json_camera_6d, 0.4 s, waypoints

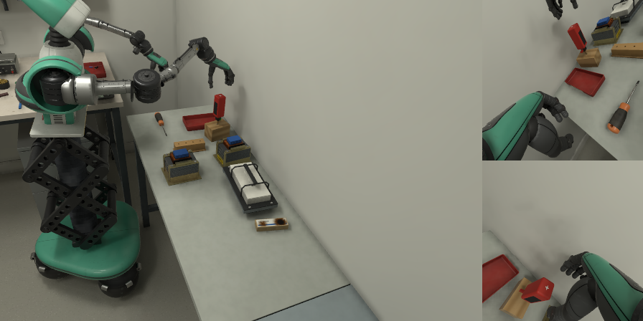R -99 -351 1669, -3 84 55, 82 -29 48, 68, tips 15 5 125, 21 88 126, 4 88 126, -13 89 122, -27 88 110. L -414 -419 1881, -8 80 59, -100 -9 -2, 30, tips 15 -24 124, 24 -69 125, 6 -69 125, -10 -41 66, -21 -39 60. Base. Camera 1005, 8 -80 -59
{"right": {"position": [-0.099, -0.351, 1.669], "rotation": [-0.565, -0.464, 0.683, 0.825, -0.292, 0.484], "gripper": 0.068, "thumb": [0.015, 0.005, 0.125], "index": [0.021, 0.088, 0.126], "middle": [0.004, 0.088, 0.126], "ring": [-0.013, 0.089, 0.122], "little": [-0.027, 0.088, 0.110]}, "left": {"position": [-0.414, -0.419, 1.881], "rotation": [-0.033, 0.594, -0.803, -0.996, -0.086, -0.023], "gripper": 0.030, "thumb": [0.015, -0.024, 0.124], "index": [0.024, -0.069, 0.125], "middle": [0.006, -0.069, 0.125], "ring": [-0.010, -0.041, 0.066], "little": [-0.021, -0.039, 0.060]}, "base": [0.000, 0.000, 0.000]}

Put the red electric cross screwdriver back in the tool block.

{"right": {"position": [-0.130, -0.260, 1.563], "rotation": [-0.557, -0.490, 0.671, 0.829, -0.284, 0.481], "gripper": 0.068, "thumb": [0.015, 0.004, 0.124], "index": [0.021, 0.088, 0.126], "middle": [0.004, 0.088, 0.126], "ring": [-0.013, 0.089, 0.122], "little": [-0.027, 0.091, 0.109]}, "left": {"position": [-0.414, -0.419, 1.879], "rotation": [-0.033, 0.596, -0.803, -0.996, -0.087, -0.023], "gripper": 0.030, "thumb": [0.015, -0.025, 0.124], "index": [0.024, -0.069, 0.125], "middle": [0.006, -0.069, 0.125], "ring": [-0.010, -0.041, 0.066], "little": [-0.021, -0.039, 0.060]}, "base": [0.000, 0.000, 0.000]}
